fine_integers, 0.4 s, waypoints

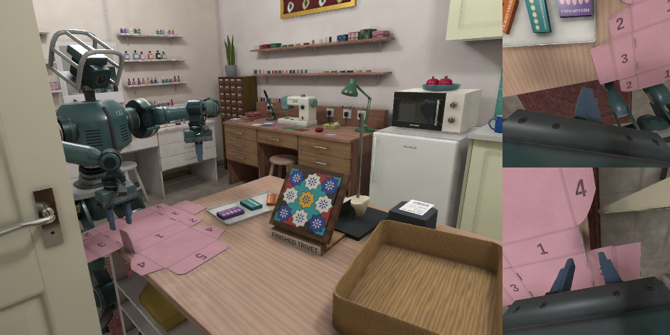R 458 -184 97, 0 0 -100, -3 -100 0, 44. L 385 240 201, 1 -1 -100, -55 -83 0, 0. Base. Camera 1399 -669 557, -60 74 -29, 78 62 -4
45836,-18371,9739,31372,-506,-24,4432,38474,24014,20091,30051,-9040,106,0,0,0,0

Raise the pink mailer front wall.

45744,-18390,10439,31347,-504,-97,4432,38484,24023,20094,30052,-9039,105,45,24,-6,-1
